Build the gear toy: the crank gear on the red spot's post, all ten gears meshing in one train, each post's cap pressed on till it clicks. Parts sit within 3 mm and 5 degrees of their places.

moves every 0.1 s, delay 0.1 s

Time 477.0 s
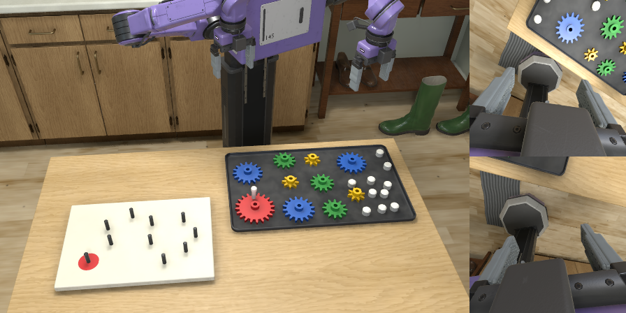C543 R497696549500600500413500451094e423674571 L591699539500600500413500452094e601643622

hold
B500500497
B500500489
B500500478
R499500500 B500500466
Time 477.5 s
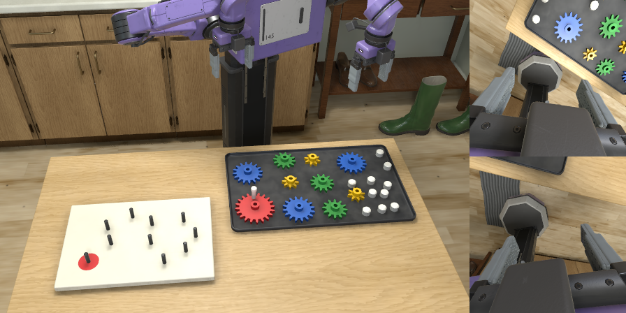C543 R495696549500600500411500454094e421674573 L589699537500600500411500454094e600643620

R498500500 L498500500 B500500455
L498500500 B500500445
L498500500 B500500436
R499500501 B500500428
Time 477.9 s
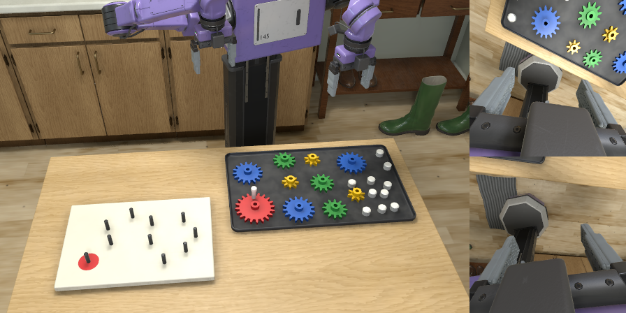C543 R479696554500600500406500467094e410674589 L570699529500600500406500467094e593643610

L499499500 B500500422
L499499500 B500500418
B500500415
B500500413
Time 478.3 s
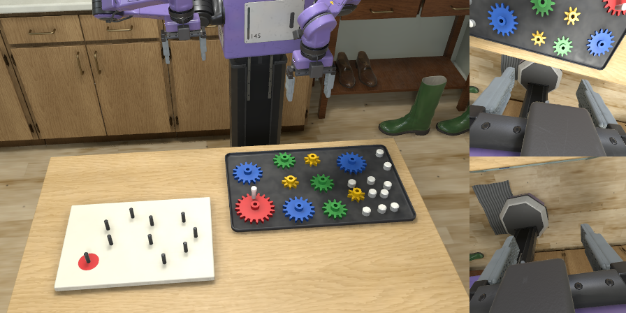C543 R456696567500600500401500488094e397675616 L540699522500600500401500489094e580643595

R500499501 B500500412
B500500414
B500500418
B500500423
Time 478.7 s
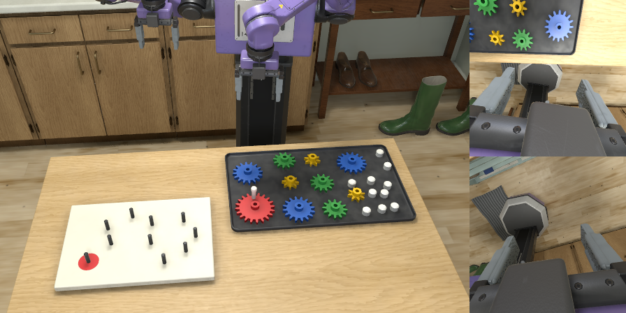C543 R436696586500600500401500512094e390675647 L507699522500600500401500512094e563643584

B500500429
B500500437
R501500499 B500500446
B500500456
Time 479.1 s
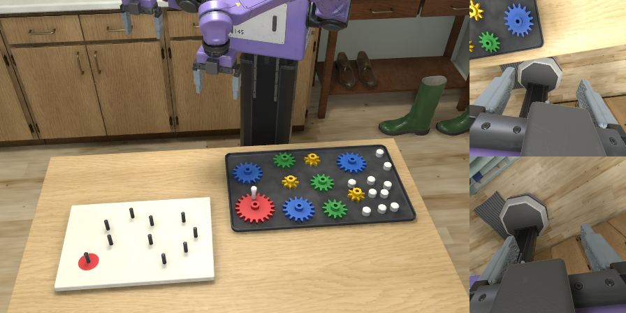C543 R424696603500600500404500530094e390675671 L482699528500600500405500530094e549643578

B500500467
L502500499 B500500478
hold
R502500498 L503500499 B507500497
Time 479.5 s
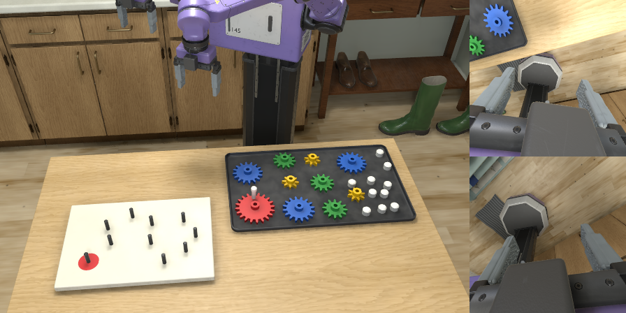C543 R421696610500600500407500536094e391675681 L473699531500600500407500536094e543643577

B521500501
R500500497 B537500501
B550500501
B559500501
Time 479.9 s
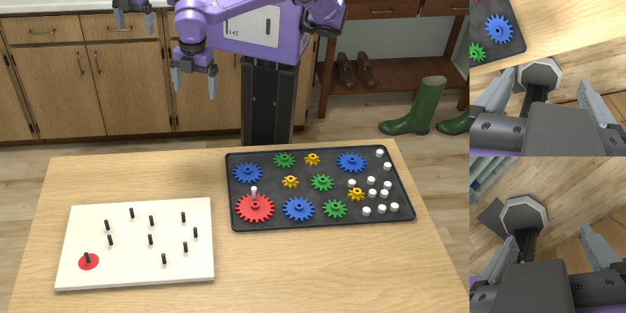C543 R417695598500600500407500536094e386674669 L470699520500600499407500536094e540643565

B563500500
B560500500
B552500500
B539500500
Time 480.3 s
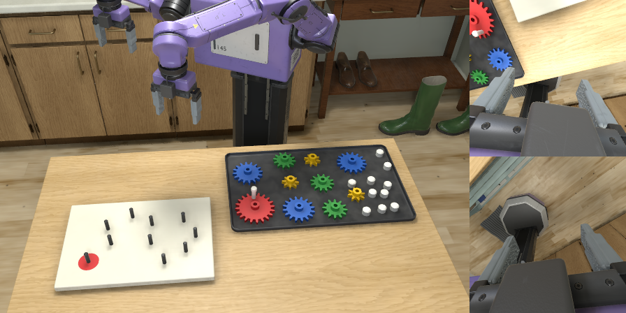C543 R408696575500600500407500536094e378674647 L461700497500600500407500536094e531643543

R502499503 B524500500
B509500502
B501500507
B499500516
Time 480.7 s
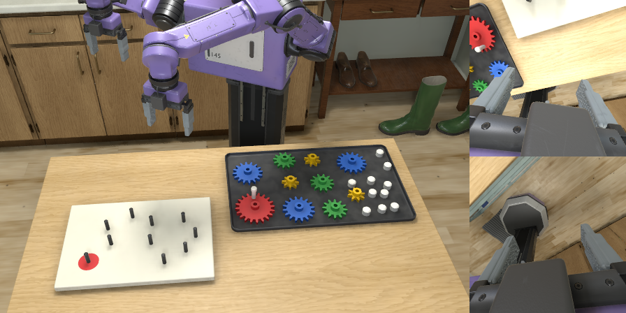C543 R406696569500600500407500535094e375674640 L459699491500600500407500536094e529643538

B500500527
B500500538
R500501496 L501502496 B500500547
B500500554
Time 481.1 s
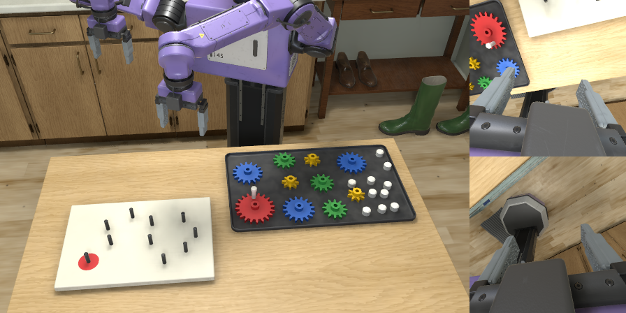C543 R411696560500600500404500527094e374674628 L471700487500600500404500527094e537643540

R502499501 B500500562
L502499501 B500500569
R501500499 B500500575
B500500580
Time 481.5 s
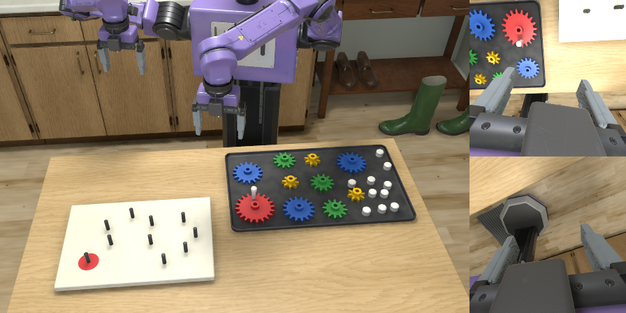C543 R424696544500600500400500509094e375674603 L497699483500600500400500509094e552643547

B500500584
B500500588
R501499501 L501499501 B500500589
B500500590
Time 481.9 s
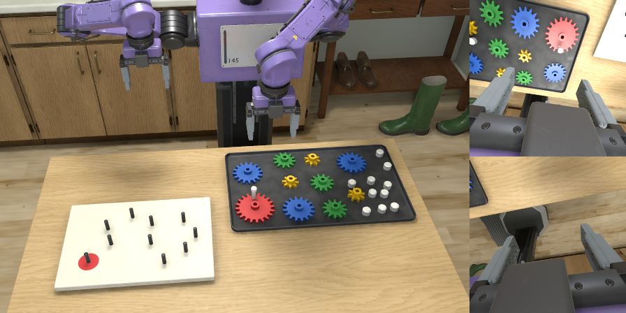C543 R445696526500600500401500485094e383674572 L530699484500600500401500485094e568643559

B500500589
B500500588
B500500586
B500500582
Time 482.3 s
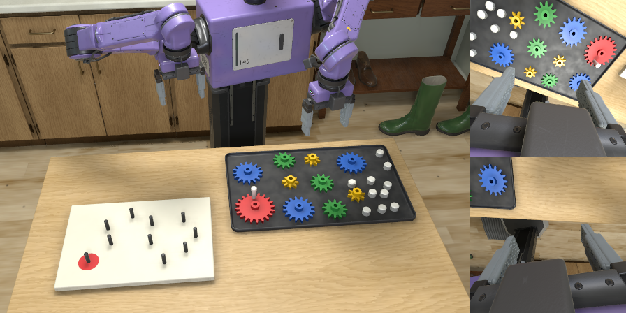C543 R470696513500600500408500461094e399674543 L563699493500600500408500462094e581643575

L500500501 B500500577
B500500571
B500500565
B500500557
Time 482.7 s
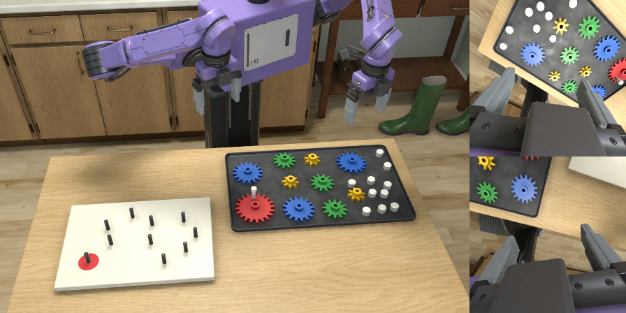C543 R493696508500600500417500444094e417674523 L587699507500600500417500444094e589643591

B500500548
R499500500 L499500500 B500500539
R498500500 B500500530
L498500499 B500500521
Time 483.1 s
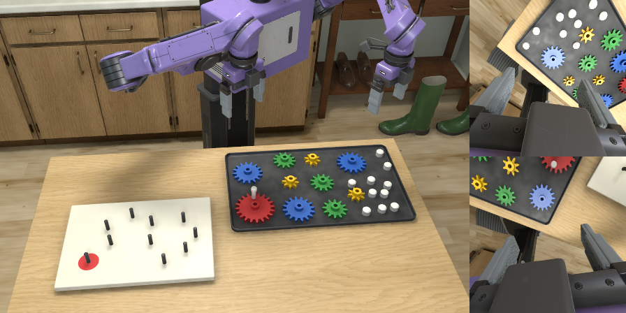C543 R506696506500600500424500435094e429674513 L600699517500600500424500435094e592643600

B500500510
R498500500 L498499499
hold
R499500500
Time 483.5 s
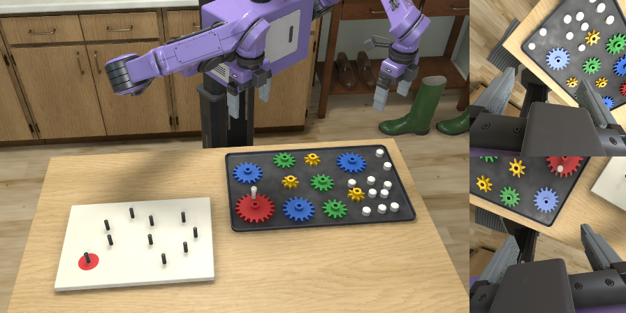C543 R508696506500600500426500433094e431674512 L602699518500600500425500433094e592643601

L500500500
hold
hold
hold
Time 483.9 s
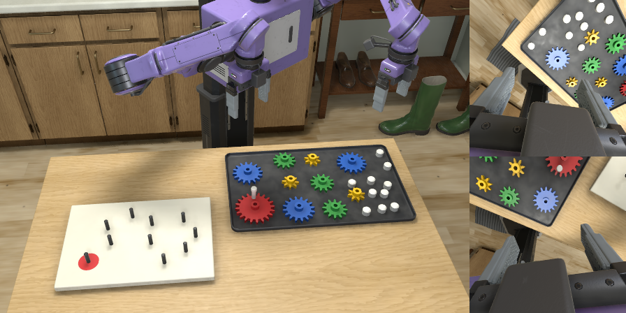C543 R508696506500600500426500433094e431674512 L602699518500600500425500433094e592643601

hold
R501506495499508499460 L504500504
R502513489498516499460 L510500509
R504526479497522498460 L519500517
R505536471497524498482 L527500524
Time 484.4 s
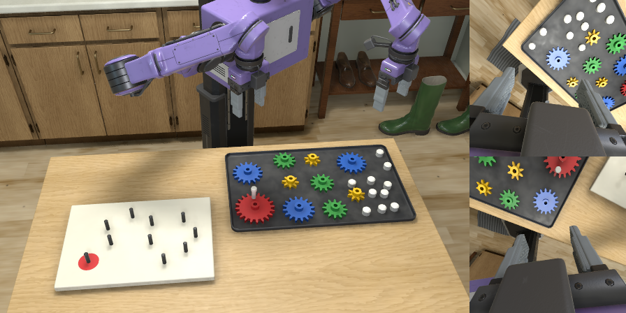C543 R508698504501600499419500441040e430676511 L603699519500600500425500433094e594642603

R506545464496525498500 L536500531
R506549460496525498500 L543499537
R506552458496525498500 L548499541
R506553457495524499500 L550500544e527493537
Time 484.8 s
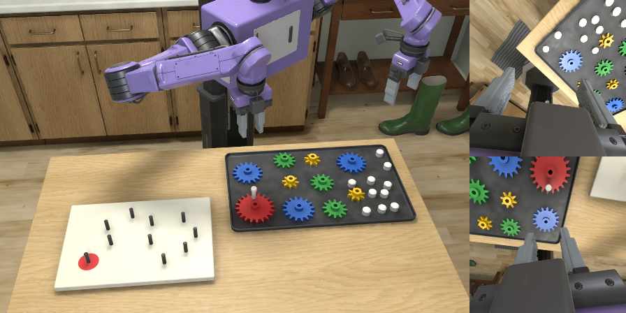C543 R510712493502600495406500466036e430681511 L615699529500600500425500433094e600638613

R505554459495524499500 L549500544e526496537
R505555462495524499500 L548500542e524499535
R504553469495525499500 L543500538
R502550476495524499500 L538500533
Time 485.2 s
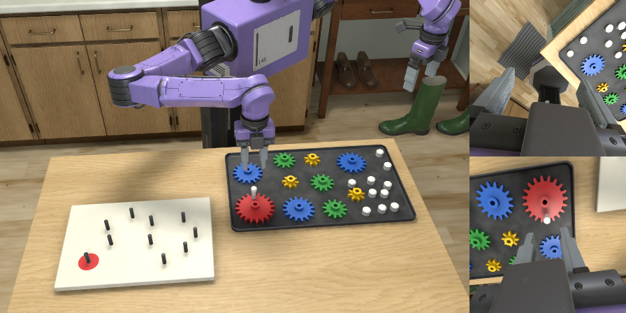C543 R512730480500600490400500493036e432682509 L631699543500600499425499433094e608637625

R501540485496518500500 L528500526
R500531492497512500500 L520500519
R500517497 L511500511
R500509500
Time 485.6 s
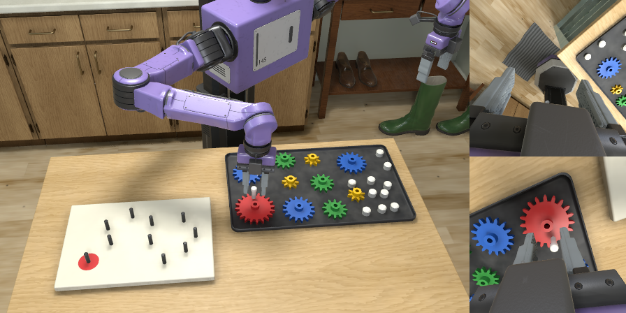C543 R512743474497599487401499513036e434683507 L640699552500600500425500433094e611637631

R500502500
hold
hold
R501505500
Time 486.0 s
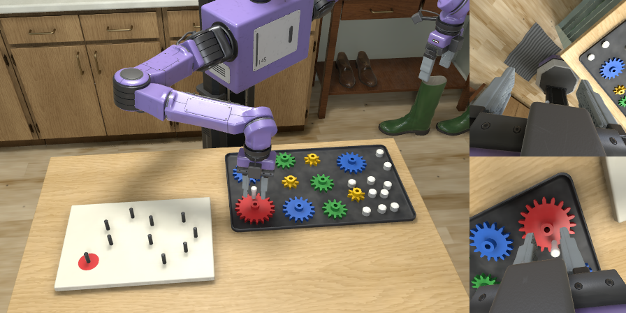C543 R512745474498599486401500514036e434683507 L641699553500600500425500433094e611637631

R501511500
R501521500
R501526499
R500525500
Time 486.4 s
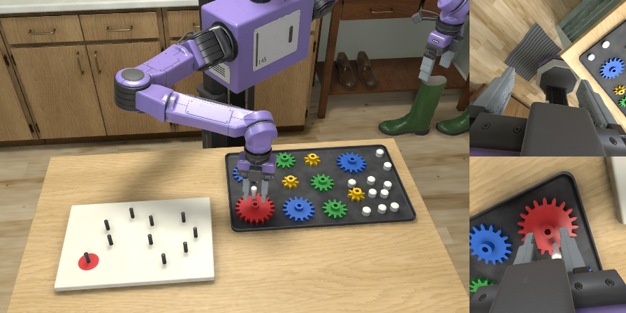C543 R513750474497599486401499514036e435683507 L641699553500600500425500433094e611637631

R500520500
R500512501
hold
hold
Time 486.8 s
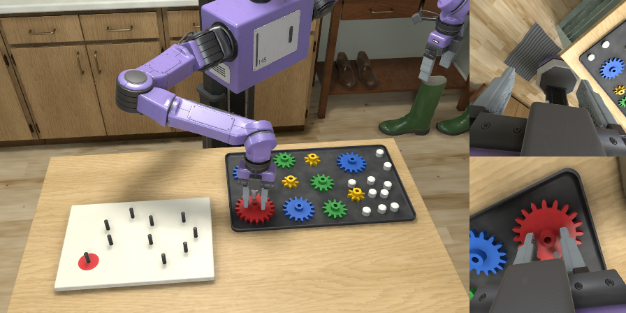C543 R513755474498599486401500514036e435683506 L641699553500600500425500433094e611637631

R500500500500500500464
hold
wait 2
R500498500
R500492500
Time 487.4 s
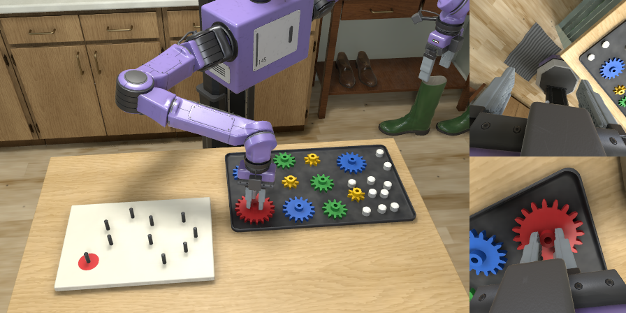C543 R513755474498599486401500514022e435683506 L641699553500600500425500433094e611637631

R499482500
R496466499500497500500
R491453496500494500500
R478449490500492500500
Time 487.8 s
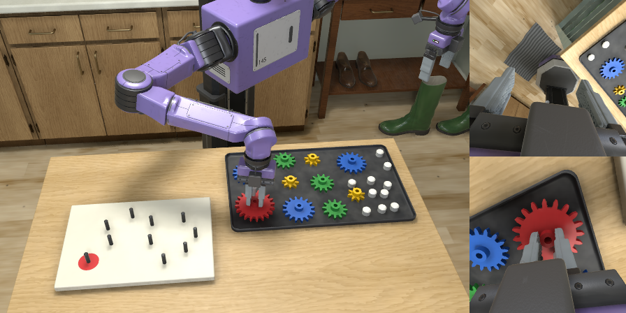C543 R512749474498599486401500513022e433683508 L641699553500600500425500433094e611637631

R464453484500491500500
R449468478500491500500
R440482474501490501500
R435493472500490501500e475534526
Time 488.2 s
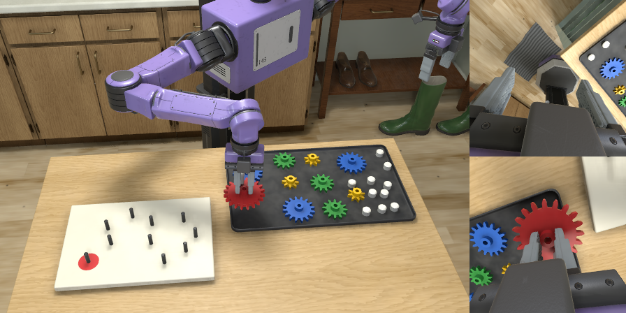C543 R501734469501599486400501503022e424692515 L641699553500600500425500433094e611637631

R434498471500490501500e480531525
R433500471500491501500e483528524
R433500471500491501500
R433501471500490501500
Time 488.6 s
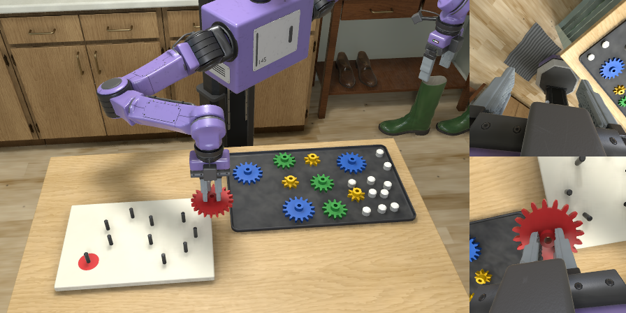C543 R480733459502599486400501491022e418702522 L641699553500600500425500433094e611637631

R433501471500490501500
R433501472500490501500
R434500472500490501500
R434500472499490501500e501507501
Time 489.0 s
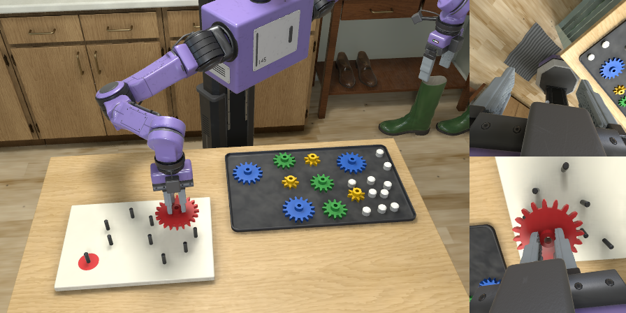C543 R458734449504599487402501480022e416706526 L641699553500600500425500433094e611637631

R434500471499490501500e504505496
R433501471499491501500
R433501471500491501500
R433501472500491501500
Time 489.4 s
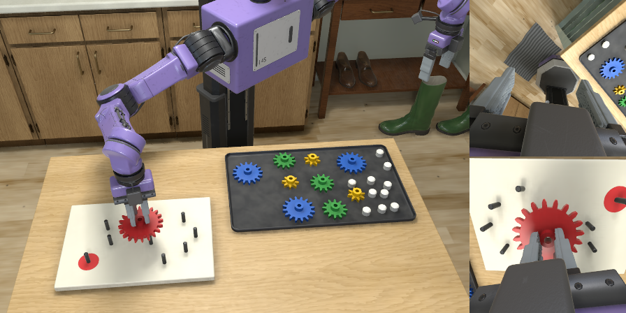C543 R437734440505599487405501469022e418707524 L641699553500600500425500433094e611637631

R435503472499490501500
R441508475499490501500
R449513478499490501500
R464516485499493501500
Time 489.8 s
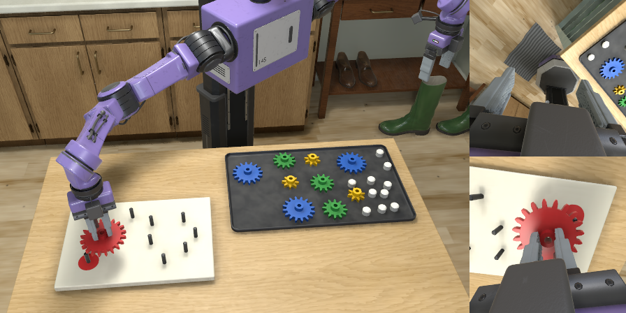C543 R417736431507599488409501458022e421698518 L641699553500600500425500433094e611637631

R478517491498495501500
R490512496
R496506498499499501500
hold
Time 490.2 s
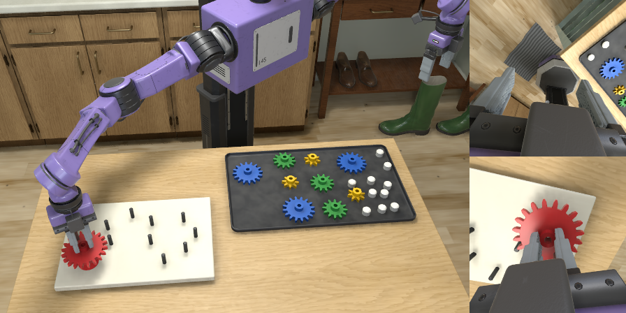C543 R409741427507599487412500453022e423696516 L641699553500600500425500433094e611637631

hold
hold
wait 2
R501500501
R502501501
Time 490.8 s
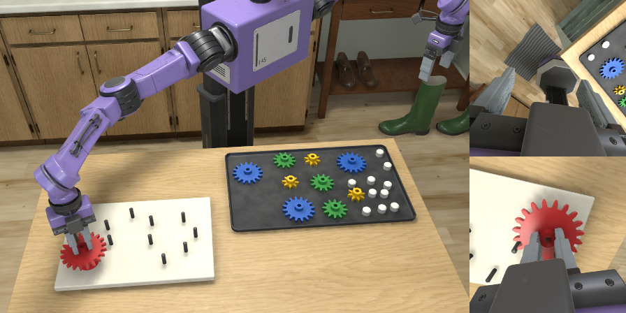C543 R409741427506599488411500453022e423695516 L641699553500600500425500433094e611637631

R502502500
R501504500
R500506500
R500507501
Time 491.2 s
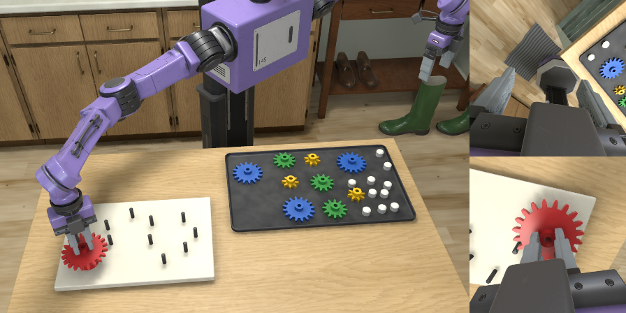C543 R410742427506599488411500453022e423696516 L641699553500600500425500433094e611637631

R500507501
R500507501
R500508501
R500508501
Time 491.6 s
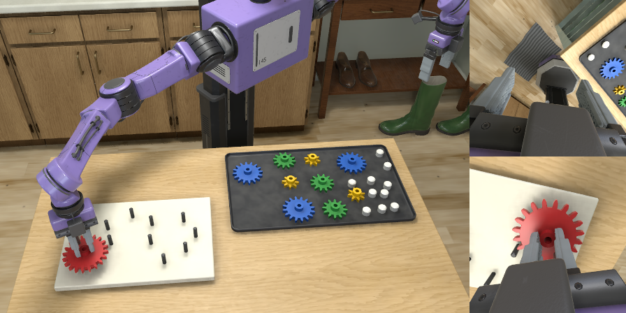C543 R410744427507599487411500453022e422696517 L641699553500600500425500433094e611637631

R500507501
R500507500
R500507500
R500507500
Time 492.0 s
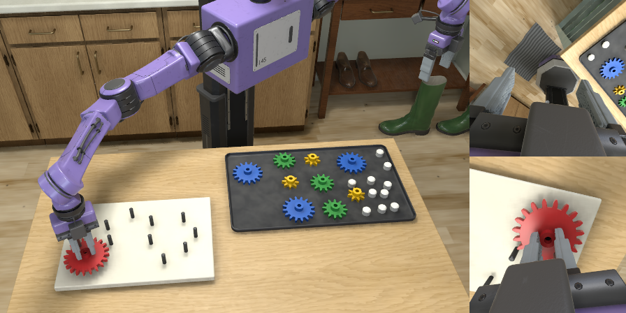C543 R410747427506599487412500453022e422697517 L641699553500600500425500433094e611637631

R500507501
R500507501
R500507501
R500506501
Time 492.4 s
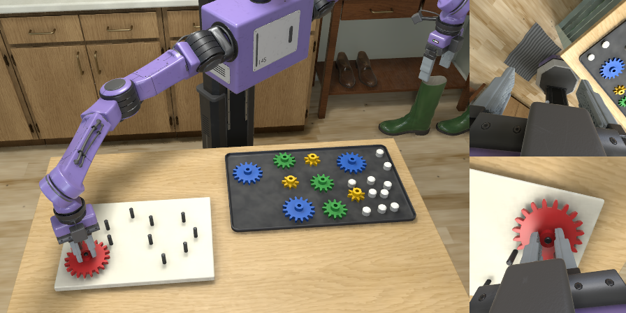C543 R410749427506599487411500453022e422697517 L641699553500600500425500433094e611637631

hold
hold
hold
R500500501500500500511
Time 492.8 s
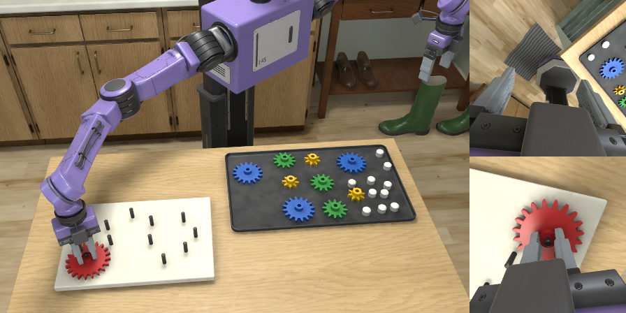C543 R410751427507599487411500453022e422697517 L641699553500600500425500433094e611637631

hold
R500500500
R500495500
R500488500
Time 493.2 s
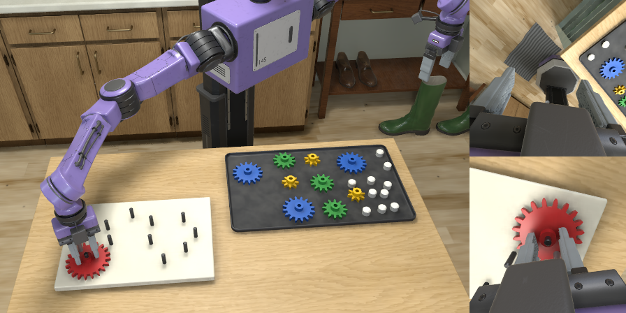C543 R410751428507599487411500453033e422697517 L641699553500600500425500433094e611637631

R506476503
R515463508500500500503
R529461517
R542468527
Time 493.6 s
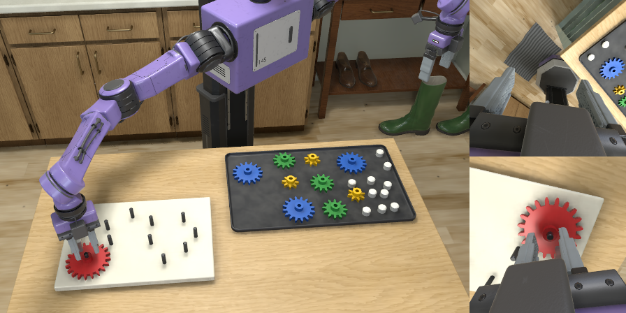C543 R412743429507599487412500453036e420700519 L641699553500600500425500433094e611637631

R552480535
R557490538
R560496539
R561499539
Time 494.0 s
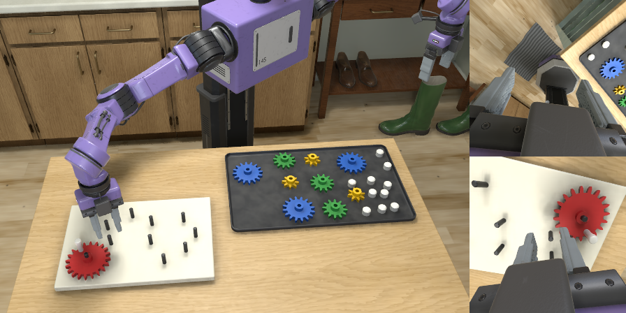C543 R429736439506599486411499454036e416709527 L641699553500600500425500433094e611637631

R562500540
R562500540e494505513
R563500540e496503509
R563501540e497500505
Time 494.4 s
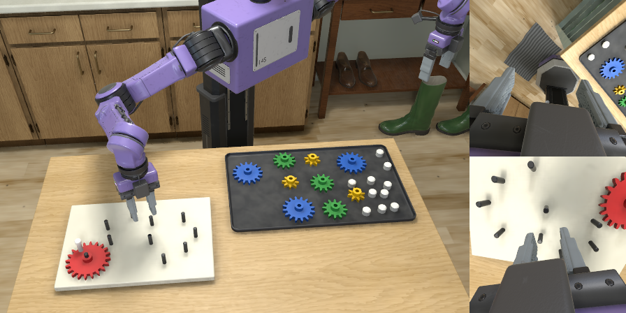C543 R448736452506599486411499454036e414711532 L641699553500600500425500433094e611637631

R563501540e498496501
R563501540
R563500540
R562500540
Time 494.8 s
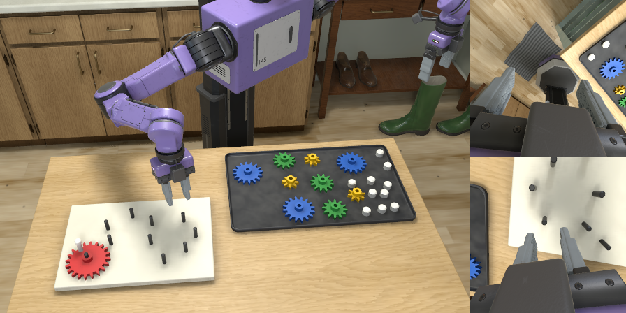C543 R468736465506599487411499454036e413709532 L641699553500600500425500433094e611637631

R563500541
R562501541
R563501541
R562501540
